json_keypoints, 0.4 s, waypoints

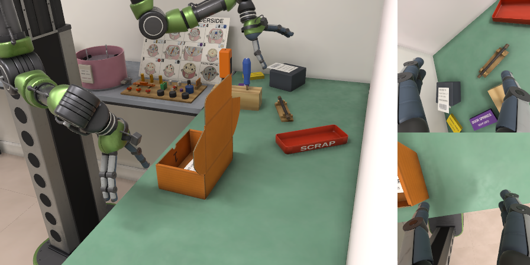R 490 -271 123, 21 1 -98, 7 -100 0, 126, tips 0 -76 146, 12 74 147, -12 74 147. L 567 503 231, 67 25 -69, -28 -78 -56, 126, tips 0 80 143, 12 -79 144, -12 -79 144. Base. Camera 1090 -875 696, -47 74 -48, 86 51 -5
{"right": {"points": [465.0, -272.2, 240.2, 484.7, -198.0, 122.5, 494.6, -343.7, 122.9], "thumb": [0.0, -75.6, 145.8], "index": [11.5, 74.1, 146.7], "middle": [-11.5, 74.5, 147.0]}, "left": {"points": [485.9, 473.0, 314.4, 546.6, 446.1, 190.5, 587.1, 560.6, 271.7], "thumb": [0.0, 80.1, 142.6], "index": [11.5, -78.8, 143.7], "middle": [-11.5, -78.6, 143.7]}, "base": [0.0, 0.0, 0.000]}

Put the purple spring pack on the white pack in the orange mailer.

{"right": {"points": [464.9, -271.9, 240.3, 484.6, -197.8, 122.6, 494.4, -343.5, 123.1], "index": [11.5, 74.0, 146.7], "middle": [-11.5, 74.4, 147.0]}, "left": {"points": [442.9, 572.7, 287.5, 507.1, 527.8, 170.8, 487.4, 670.3, 196.7], "thumb": [0.0, 79.6, 142.2], "index": [11.5, -79.1, 143.4], "middle": [-11.5, -78.7, 143.6]}}
